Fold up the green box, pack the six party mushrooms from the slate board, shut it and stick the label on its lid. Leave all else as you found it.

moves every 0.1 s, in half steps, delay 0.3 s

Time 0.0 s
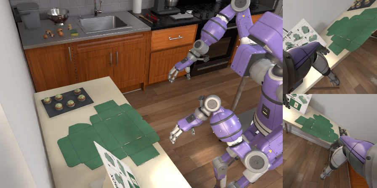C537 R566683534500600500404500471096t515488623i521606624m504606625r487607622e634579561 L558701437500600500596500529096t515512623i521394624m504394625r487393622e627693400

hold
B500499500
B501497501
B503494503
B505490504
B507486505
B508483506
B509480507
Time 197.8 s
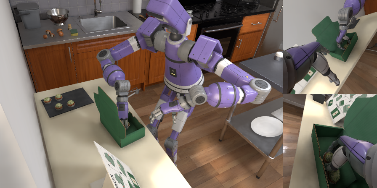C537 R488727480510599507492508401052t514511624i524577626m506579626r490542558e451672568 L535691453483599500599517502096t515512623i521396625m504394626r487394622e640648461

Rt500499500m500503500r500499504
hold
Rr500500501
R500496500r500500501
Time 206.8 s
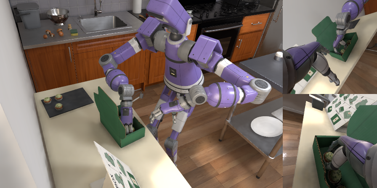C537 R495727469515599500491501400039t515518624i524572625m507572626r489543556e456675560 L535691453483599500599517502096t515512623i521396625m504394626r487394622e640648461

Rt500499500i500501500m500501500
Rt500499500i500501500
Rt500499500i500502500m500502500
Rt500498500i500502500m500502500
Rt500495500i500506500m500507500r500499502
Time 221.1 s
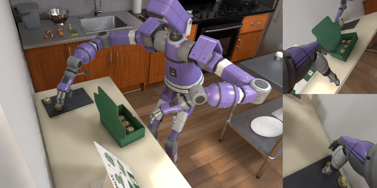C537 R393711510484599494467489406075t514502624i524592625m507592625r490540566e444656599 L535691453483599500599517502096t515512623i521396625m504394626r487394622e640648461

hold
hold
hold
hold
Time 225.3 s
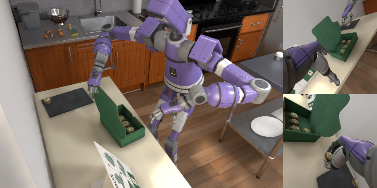C537 R444706519484598491484489402036t515520624i524572625m506571625r490543556e450649620 L535691453483599500599517502096t515512623i521396625m504394626r487394622e640648461

R561500409
R556498398500496500500e484542382
R551500398e492534380
R551498398500496500500
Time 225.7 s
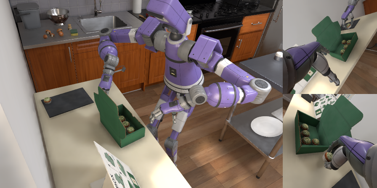C537 R459706507486599491489489401036t515520624i524572625m506571625r490543556e446657604 L535691453483599500599517502096t515512623i521396625m504394626r487394622e640648461

R551502403
R550504405498496501500
R539528428
R524552453
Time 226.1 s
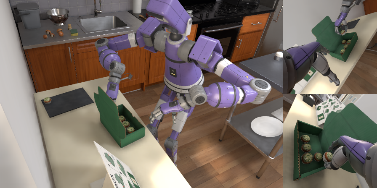C537 R470706486486599491491490401036t515520624i524572625m506571625r490543556e446664579 L535691453483599500599517502096t515512623i521396625m504394626r487394622e640648461

R512580479e520536482
R504588494
R500574500
R501550502
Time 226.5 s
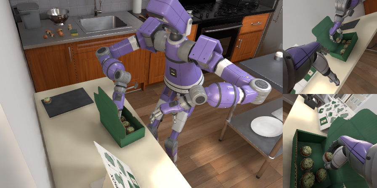C537 R477713472486599490492489401036t515520624i524572625m506571625r490543556e451671568 L535691453483599500599517502096t515512623i521396625m504394626r487394622e640648461

R498526501
hold
hold
hold
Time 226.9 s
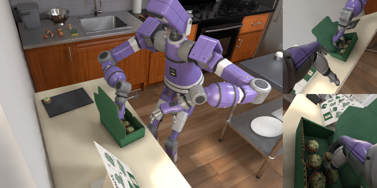C537 R477726472486598490492489401036t515520624i524572625m506571625r490543556e453676569 L535691453483599500599517502096t515512623i521396625m504394626r487394622e640648461

Rt501508499i499496500m500496499
Rt500503500i500499500m500499500
Rt500499500i500501500m500501500
Rt500499500i500501500m500502500
Rt500499500i500502500m500502500
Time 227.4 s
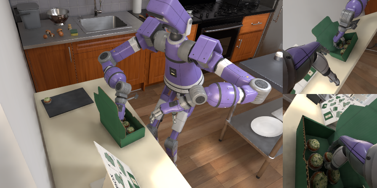C537 R477726472486598489492488401037t515520624i524571625m506571625r490543556e453676569 L535691453483599500599517502096t515512623i521396625m504394626r487394622e640648461

Rt500498500i500503500m500502500
Rt500495500i500507500m500507500r500499502
Rt500488500i500513500m500514500r500499505
Rt500485500i500516500m500517500r500497506
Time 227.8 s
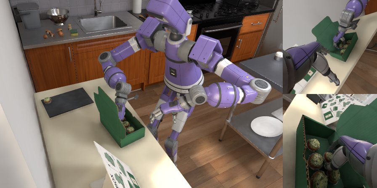C537 R477727472486598490492488401042t515517624i524574625m507573625r490543556e453676569 L535691453483599500599517502096t515512623i521396625m504394626r487394622e640648461

Rt500489500r500498506
Rr500499505
hold
Rr500500502
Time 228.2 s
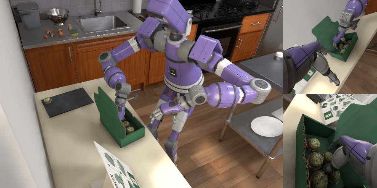C537 R477727472486598490492489401070t515504624i524589625m507589625r490541561e453676569 L535691453483599500599517502096t515512623i521396625m504394626r487394622e640648461

hold
R501496502
R503474501
R504448503
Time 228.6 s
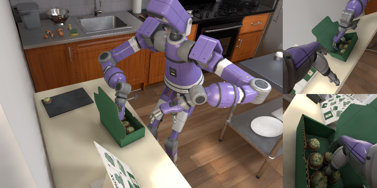C537 R477727472486598490492489401076t515501624i524592625m507592625r490540566e453676569 L535691453483599500599517502096t515512623i521396625m504394626r487394622e640648461

R505422506
R503412516500502500500e479456501
R488426536500506500500
R469454561500512500500
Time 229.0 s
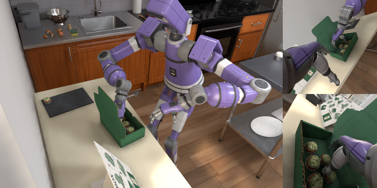C537 R478718473486598490492488401076t515501624i524592625m507592625r490540566e451672569 L535691453483599500599517502096t515512623i521396625m504394626r487394622e640648461

R455478583500516500500
R449492593500516500500
R445498599500518500500
R442498598499518498500e498466612
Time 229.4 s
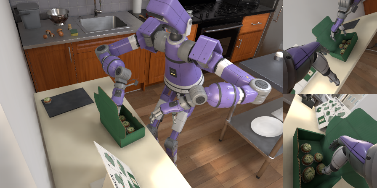C537 R473706484485598490485488402076t515501624i524592625m507592625r490540566e447666579 L535691453483599500598517502096t515512623i521396625m504394626r487394622e640648461

R439498595499518498500e504458611
R436500590500518500500e511456603
R433500583500520500500
R428500572498522501500
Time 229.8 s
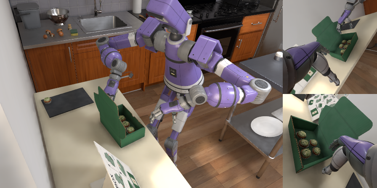C537 R461706504484598491473487405076t515501624i524592625m507592625r490540566e446660602 L535691453483598500598517502096t515512623i521396625m504394626r487394622e640648461

R421502553498524501500
R412504538497528499500
R401504520497530499500
R393506508498530501500
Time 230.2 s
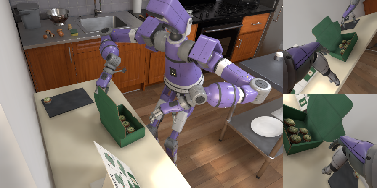C537 R447706519483598492459486410076t515501624i524592625m507592625r490540566e450652618 L535691453483599500598517502096t515512623i521396625m504394626r487394622e640648461

R389506499498530501500
R387506496498530501500
R386504497498532501500
R388504498498532501500e487508464
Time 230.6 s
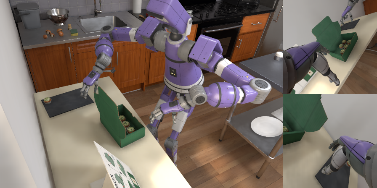C537 R425707521482598494441485421076t515501624i524592625m507592625r490540566e450652618 L535691453483599500599517502096t515512623i521396625m504394626r487394622e640648461

R388504498496530502500
R388504498496530502500
R388506498496530502500
R389508499498530501500
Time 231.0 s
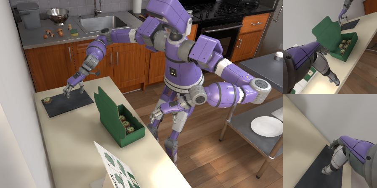C537 R402708521481598497425484436076t515501624i524592625m507592625r490540566e447654611 L535691453483599500599517502096t515512623i521396625m504394626r487394622e640648461

R394514506498526501500
R402518513498520501500
R411530522
R424534527499504503500
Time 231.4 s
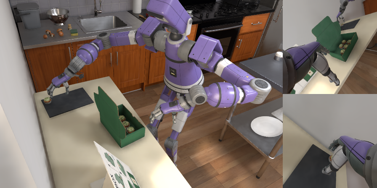C537 R380710521482598499414483453076t515501624i524592625m507592625r490540566e445658600 L535691453483599500599517502096t515512623i521396625m504394626r487394622e640648461

R452526520
hold
hold
hold
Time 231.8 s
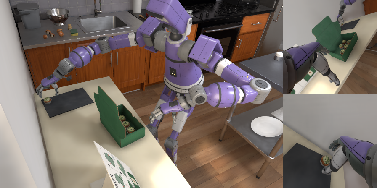C537 R364716526482598499411483458076t515501624i524592625m507592625r490540566e445660593 L535691453483599500599517502096t515512623i521396625m504394626r487394622e640648461

hold
hold
hold
R492526502t500506500i500494500m500494500
R486550502t500512500i500488500m500489500
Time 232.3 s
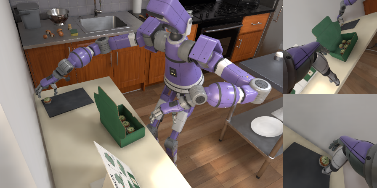C537 R364716526481598499411482457076t515501624i524592625m507592625r490540566e445660592 L535691453483599500599517502096t515512623i521396625m504394626r487394622e640648461

R490556502t500512500i500488500m500488500e502516477
R496538500t500511500i500488500m500488500
R498520501t500510500i500488500m500488500
R500510500t500510500i500488500m500488500
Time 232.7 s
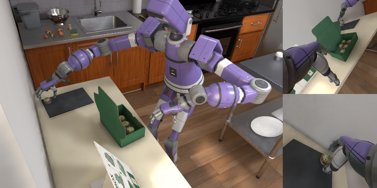C537 R363724527481598499411483457056t515511624i524581625m507582625r490540566e445663589 L535691453483599500599517502096t515512623i521396625m504394626r487394622e640648461

R500504500t500505500i500501500
Rt501502499i499500499m500501499
Rt501507499i499498499m500500499r500500498
Rt501510498i499495499m500498498r500500497
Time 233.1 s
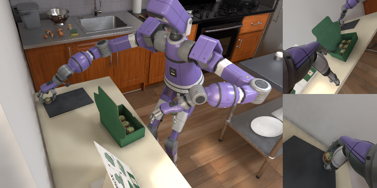C537 R362726527480598499411482457041t515517625i524572626m507572626r490540566e446664588 L535691453483599500598517502096t515512623i521396625m504394626r487394622e640648461

Rm500496499
Rt501511498i499493499m500494499r500500497
Rr500500497
hold
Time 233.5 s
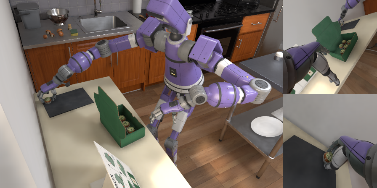C537 R362726527481598499411482457039t515519624i524573625m507573625r490540563e446664588 L535691453483599500599517502096t515512623i521396625m504394626r487394622e640648461

Rr500500497
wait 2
R500498500t500509499r500501498
R500474500
R503446501
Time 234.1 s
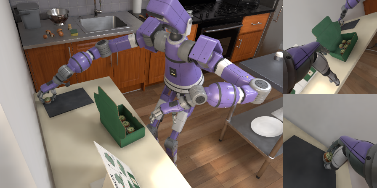C537 R362726527480598499411482457038t515520624i524573625m507573625r490540558e446664588 L535691453483599500599517502096t515512623i521396625m504394626r487394622e640648461

R513424500500496500500t500510499r500501499
R530424499500492500500
R558444497500484500500
R587470496500476500500t501510498r500501499
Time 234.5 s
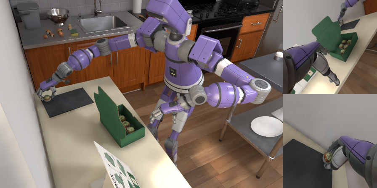C537 R363717527480598499412482456038t515519624i523572625m507572625r490541557e445660592 L535691453483599500599517502096t515512623i521396625m504394626r487394622e640648461

R605488497502472499500
R613494495501470497500
R614496493501468497500
R616498494499468498500
